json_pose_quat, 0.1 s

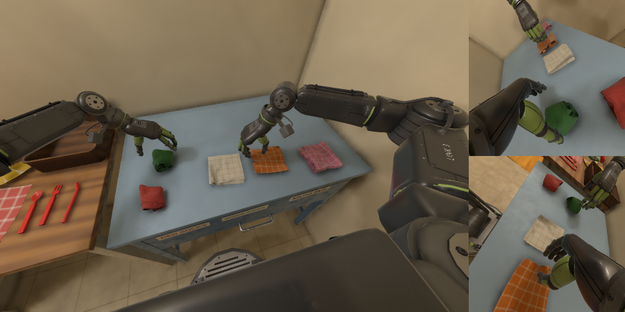R 432 -191 912, -5 -23 -97, 19 95 -24, 38, tips 15 21 124, 21 73 126, 4 73 126, -12 74 121, -28 76 109. L 537 153 911, -1 1 -100, 0 100 1, 96, tips 15 12 123, 21 -106 124, 4 -107 125, -12 -107 122, -28 -103 103. Base. Head -15 52. Camera 96 -20 1369, 59 -16 -79, -26 -97 0
{"right": {"position": [0.432, -0.191, 0.912], "rotation": [0.015, -0.098, -0.988, 0.118], "gripper": 0.038, "thumb": [0.015, 0.021, 0.124], "index": [0.021, 0.073, 0.126], "middle": [0.004, 0.073, 0.126], "ring": [-0.012, 0.074, 0.121], "little": [-0.028, 0.076, 0.109]}, "left": {"position": [0.537, 0.153, 0.911], "rotation": [0.006, 0.001, -1.000, -0.003], "gripper": 0.096, "thumb": [0.015, 0.012, 0.123], "index": [0.021, -0.106, 0.124], "middle": [0.004, -0.107, 0.125], "ring": [-0.012, -0.107, 0.122], "little": [-0.028, -0.103, 0.103]}, "base": [0.000, 0.000, 0.000], "head": [-0.263, 0.909]}

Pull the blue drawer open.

{"right": {"position": [0.432, -0.192, 0.912], "rotation": [0.016, -0.104, -0.987, 0.118], "index": [0.021, 0.074, 0.125], "middle": [0.004, 0.074, 0.125]}, "left": {"ring": [-0.012, -0.106, 0.121], "little": [-0.029, -0.104, 0.102]}, "head": [-0.265, 0.909]}
